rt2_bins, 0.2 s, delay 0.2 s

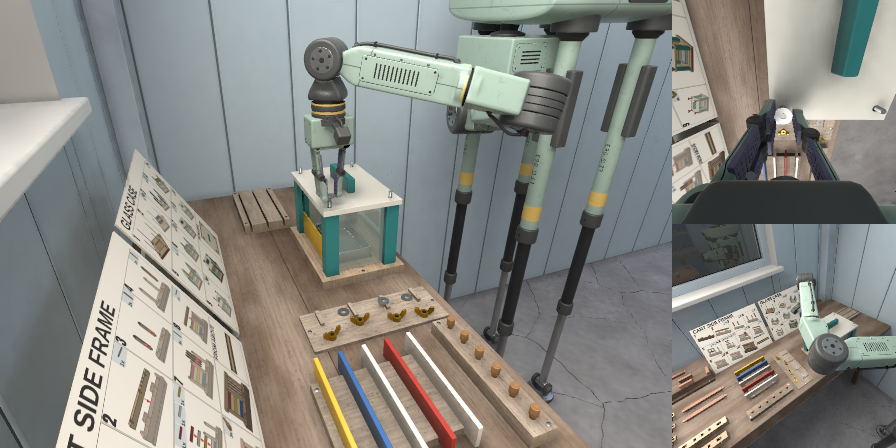R 669 146 944, 0 0 -100, -100 0 0, 21. Base. Camera 921 868 1252, -31 -84 -45, -94 35 -1

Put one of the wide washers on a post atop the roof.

0 128 128 124 128 128 128 255 128 128 128
